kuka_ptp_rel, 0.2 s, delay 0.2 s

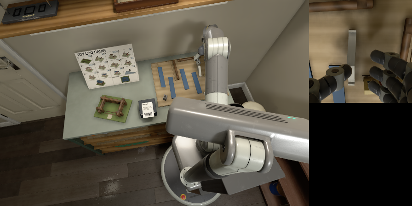R joints 16 53 -11 74 -7 63 56, 681 -257 98, 0 -1 -100, -20 -98 0, 30, tips 0 -27 175, 30 25 178, 0 26 178, -30 26 178. Torso joints 784. Base. Camera -70 266 1137, 45 -6 -89, -27 -96 -7

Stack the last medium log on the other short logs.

PTP_REL {A1 3.49, A2 4.61, A3 0.15, A4 -7.47, A5 -0.64, A6 3.45, A7 -4.46}
GRIP(22.5)
SET_thumb({thumb_x 0.0, thumb_y -2.1, thumb_z 1.5})
SET_index({index_x 0.0, index_y 0.7, index_z 0.7})
SET_middle({middle_x 0.0, middle_y 0.9, middle_z 0.7})
SET_ring({ring_x 0.0, ring_y 0.9, ring_z 0.7})
